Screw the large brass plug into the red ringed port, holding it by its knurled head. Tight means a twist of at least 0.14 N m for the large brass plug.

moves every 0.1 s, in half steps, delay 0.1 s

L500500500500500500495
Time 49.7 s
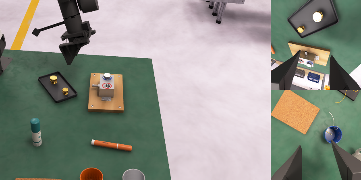C540 R444670331539591513568480430075 L464670488536591478508520598075

L492500496503502498500
L480498490506504495492
L464502485513506490500
L447510480518506487492
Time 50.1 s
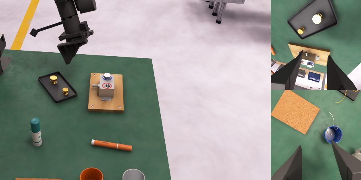C540 R444670331539591513568480430075 L461670487538591481510516598062

L440522477521508484500
L440534480520508483492
L452536486515506484500
L464534492510504487500
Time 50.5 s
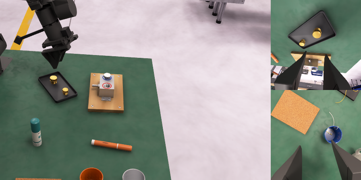C540 R444670331539591513568480430075 L451674483545589489516504599046

L478524494506502491500
hold
hold
L502502499502500499500
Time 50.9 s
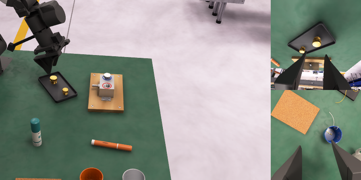C540 R444670331539591513568480430075 L447678482549587491517500598046

hold
L500502500502500499495
L500506500499498498500
L500514500498496497500
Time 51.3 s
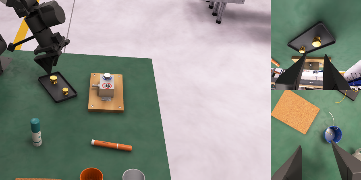C540 R444670331539591513568480430075 L447678482550586492517500599041

L502522499496496498500
L500528497495496496500
L502530499
L500532500498496497500
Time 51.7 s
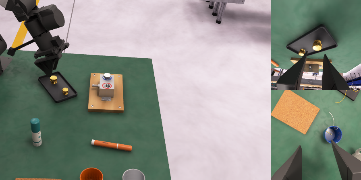C540 R444670331539591513568480430075 L447683482551585491515502599041

L500528500498496497500
L502526499
L502522499
L503520500
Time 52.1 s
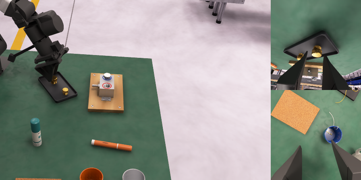C540 R444670331539591513568480430075 L447688482553584490514503599041

L501518502
L503514500
L500510500
L500506500
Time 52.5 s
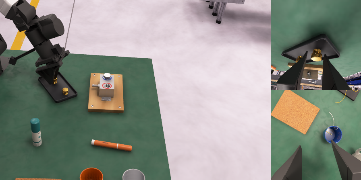C540 R444670331539591513568480430075 L448690482553584490514503599041

hold
hold
L500504503500498503478
hold
L500502500500500500500
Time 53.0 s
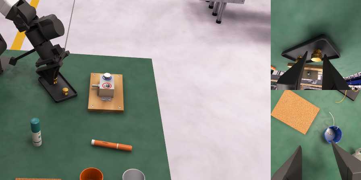C540 R444670331539591513568480430075 L448690482552585491513503599025

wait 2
L501490502
L503474498500500500490
L517452492500494500500
L538430487498482497500
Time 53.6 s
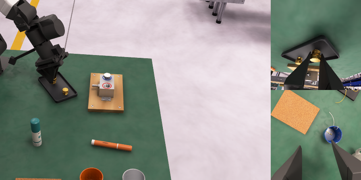C540 R444670331539591513568480430075 L447689482551586491513503599025

L559422475499472496500
L576428465499462496500
L588442461499460498500
L595456460497460500500
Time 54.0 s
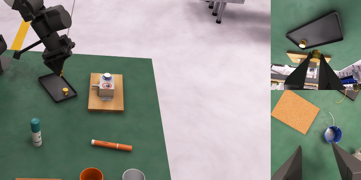C540 R444670331539591513568480430075 L456677478553585499497503600025

L601466461500460500500
L603474460500460500500
L603482464500460500500
L602488473500460500500
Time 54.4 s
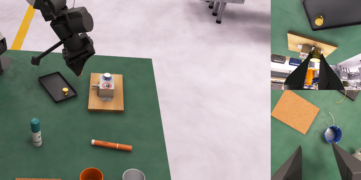C540 R444670331539591513568480430075 L476671470550585514468504595025

L587496482500468500500
L566502491500480500500
L544504495500490500500
L529502498
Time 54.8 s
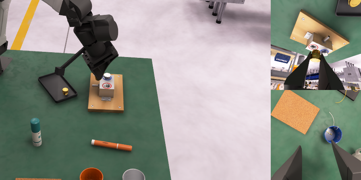C540 R444670331539591513568480430075 L491671467547586522452504588025

L520500503
hold
hold
hold
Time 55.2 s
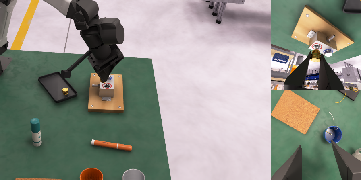C540 R444670331539591513568480430075 L493671466546586522451503587025

L510498507499500498500
L516502511498500497500
L518508511
L517516510496500495500
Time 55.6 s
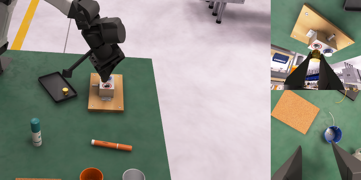C540 R444670331539591513568480430075 L495672468547586522451505587025

L510522507
L508522507
L505516504
L506508501
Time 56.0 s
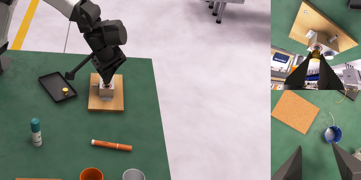C540 R444670331539591513568480430075 L496676469547586521451506587025

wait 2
L505502504
L507506502
L507508502
L506510501499502498500
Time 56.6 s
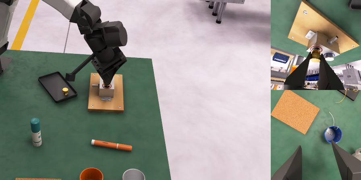C540 R444670331539591513568480430075 L496677469547586521451506587025

L504510499
L504510499
L506506501
hold
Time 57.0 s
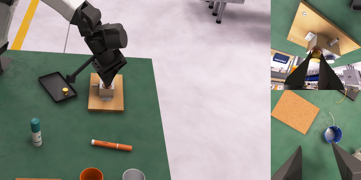C540 R444670331539591513568480430075 L497678469547586520452506587025

hold
L504504499500530497500
L502504499500564497500
L502504499502590496500
L503506498503602498500
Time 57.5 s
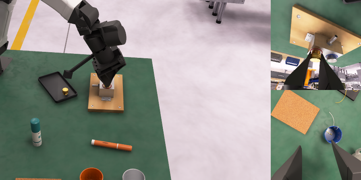C540 R444670331539591512568480430075 L497678469552585504483505599025

L504506499502608499500
L506506498502610499500
L506506498500608497500
L508504497500608497500
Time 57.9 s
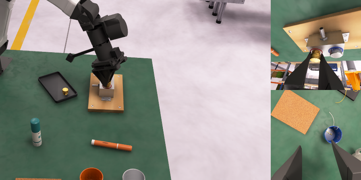C540 R444670331539591513568480430075 L496678469543586472552501585025

L508504497499610498500
L508502497499610498500
L508502497499608498500
L509500496499606498500
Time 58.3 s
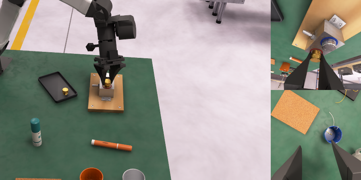C540 R444670331539591513568480430075 L496679469514587453596500529025

L509500496497598500500
L509498496497584500514
L509496496496552498500
L509496496
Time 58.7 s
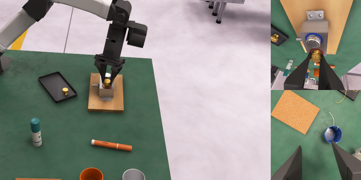C540 R444670331539591513568480430075 L496680469488588453597501476036

hold
L504498499499494498500
L503494498506466498500
L501490502513432498500
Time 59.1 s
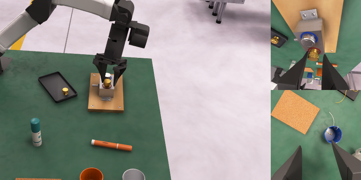C540 R444670331539591513568480430075 L497679469490588454598500479039

L498486501522404499500
L500486497527390502500
L499492496527384510500
L500496497524382515500
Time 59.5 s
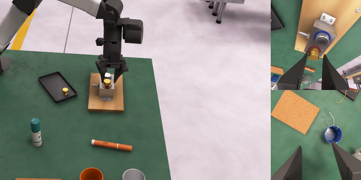C540 R444670331539591513568480430075 L497678469514595471590500545039

L500494500521382522500
L506494498517382522500
L504498499509382518500
L498502501501380514500
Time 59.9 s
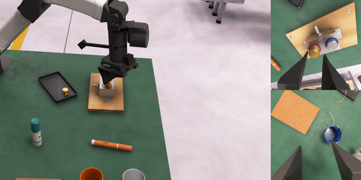C540 R444670331539591513568480430075 L498677470515599494532501595039

L496500498496382508500
L497500500495382504500
L498502501495382504500
L497500502495380504500
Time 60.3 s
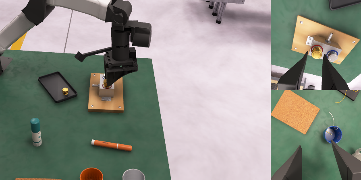C540 R444670331539591513568480430075 L497677469512599502457504590039

L501496504496382501500
L500494503497382500500
L500494503497382500500
L498496501497384500500
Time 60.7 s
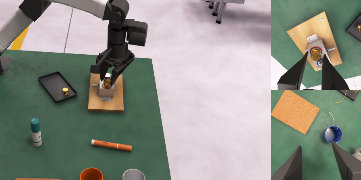C540 R444670331539591513568480430075 L497677469507599507406504534039

L498496501496392501500
L498498501496406501500
L500496503497440500500
hold
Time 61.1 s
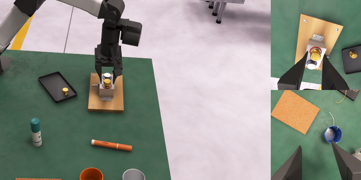C540 R444670331539591513568480430075 L497677469502600508403504476039

hold
hold
L496496498500500500483
hold
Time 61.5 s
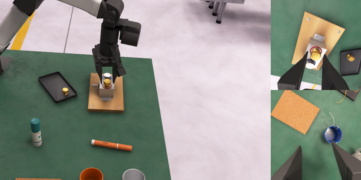C540 R444670331539591513568480430075 L497677469502600508404504473025

L499494498
L499494498499500498494
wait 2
L499496498502524499500
L503496500506568495500
L505496496505608494500
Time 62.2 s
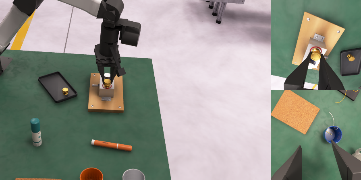C540 R444670331539591513568480430075 L497677469503600508402505482025

L503494498505624494500
L502494493506626495500
L503494498506626495500
L503494500505626496500
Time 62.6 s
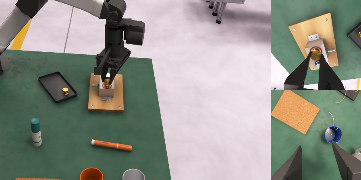C540 R444670331539591513568480430075 L497677468511599506418506557025

L504494502505626496500
L504494502505626494500
L507494502505626494500
L505494504506626495500
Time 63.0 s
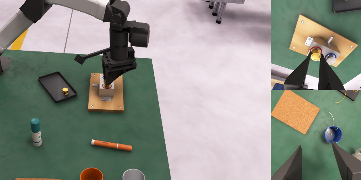C540 R444670331539591513568480430075 L496678468515599498486504599025

L504494505505624496500
L504492505504626495500
L504492505504626495500
L504494505505626494500
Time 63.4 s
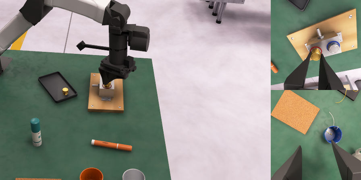C540 R444670331539591513568480430075 L496677469511599491563501578025

L505494504505624494500
L505494504505626494500
L507494502506626495500
L507494502506626495500
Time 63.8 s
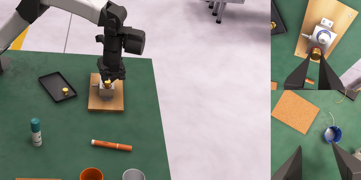C540 R444670331539591513568480430075 L496677469503599488600498507025

L508494504506624495500
L508496504504602495500
L506496498502560496500
hold
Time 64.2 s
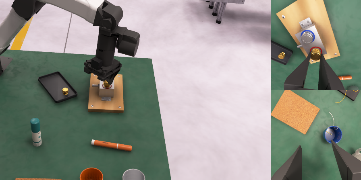C540 R444670331539591513568480430075 L496677470496600491583498444025

L506494498499504496500
L506494501
hold
hold
L504496499499502496515
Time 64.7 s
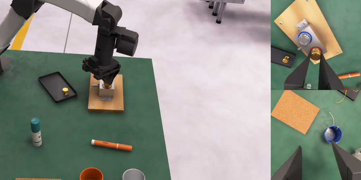C540 R444670331539591513568480430075 L496677470496600492577498437025

hold
hold
hold
L502496499497476500500
L500496497494432499500
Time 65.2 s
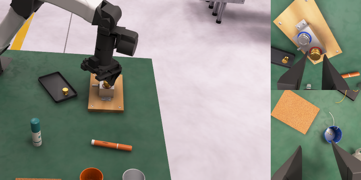C540 R444670331539591513568480430075 L496677470497600492577497436040

L503498498494394499500
L503502500496376501500
L504506499496374501500
L502506496496376501500
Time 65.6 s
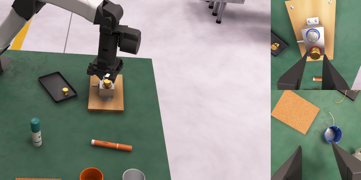C540 R444670331539591513568480430075 L496677470504599489600496499040

L503504498494374502500
L504504499494374502500
L506502501494374502500
L503502500494374502500
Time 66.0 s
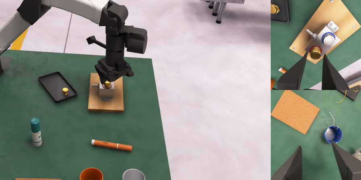C540 R444670331539591513568480430075 L496677469511599491569498572040

L503502500494374502500
L501502502494376502500
L503502500494376502500
L503502500493376500500
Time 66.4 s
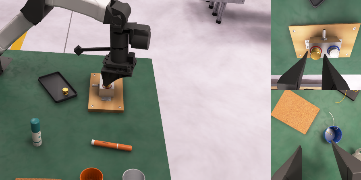C540 R444670331539591513568480430075 L496677469514599498494503600040

L503498500493374500500
L502494503494374499500
L502492503494374499500
L501494504494374499500
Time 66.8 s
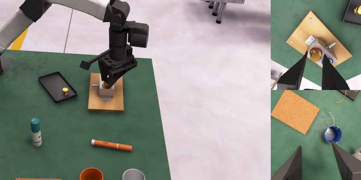C540 R444670331539591513568480430075 L497678469511599504430505572040

L500496503494376499500
L500498500496376501500
L500498503496400501500
L500498503497442500500
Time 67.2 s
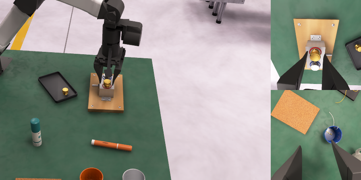C540 R444670331539591513568480430075 L497678469505600508401506489040

hold
hold
hold
L499494498500500500482
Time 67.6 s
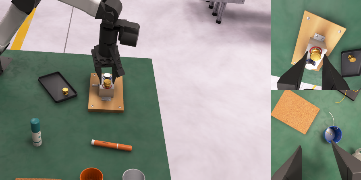C540 R444670331539591513568480430075 L497678470503600508404505473040

hold
hold
L499494496499502498495
L503496498500526497500
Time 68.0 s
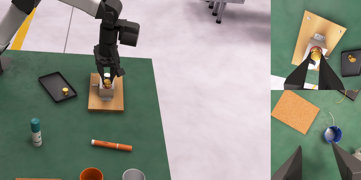C540 R444670331539591513568480430075 L497678470503600508404505473025

L506498501503568498500
L506498495505606496500
L506496491505624496500
L504496489505626496500
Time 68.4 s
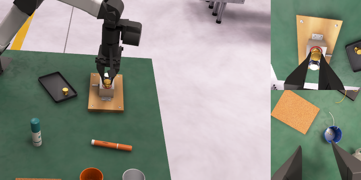C540 R444670331539591513568480430075 L497678470507599508401506509025

L504496495505626496500
L504494495505628496500
L502494496505628496500
L502494496505626496500
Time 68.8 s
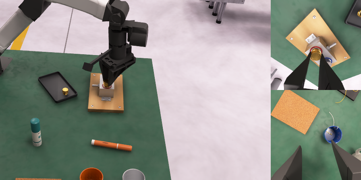C540 R444670331539591513568480430075 L497679469513599503439505579025

L500494497505624496500
L499494498505624496500
L497494500503626498500
L496494501504626499500
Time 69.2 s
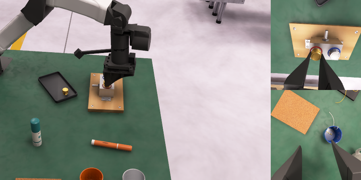C540 R444670331539591513568480430075 L496679468513599495526501597025

L495492504504626499500
L495494504505626496500
L496494505505628496500
L496494505505626496500
